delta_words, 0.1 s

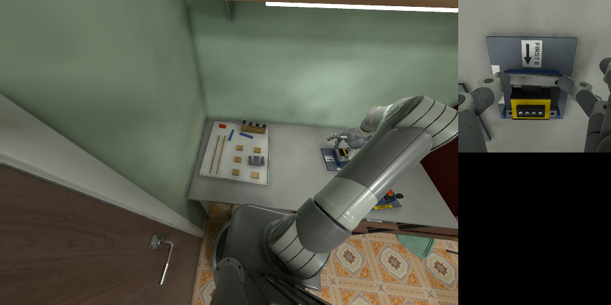R 644 751 476, 0 100 0, 7 0 100, 67, tips 0 -47 176, 30 95 176, 0 44 178, -30 94 176. Base. Camera 835, 0 85 53, 100 0 0

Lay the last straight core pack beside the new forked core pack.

R away 1 ccw 1 close 15t500523495i500500500m500466491r500500501 B500500500
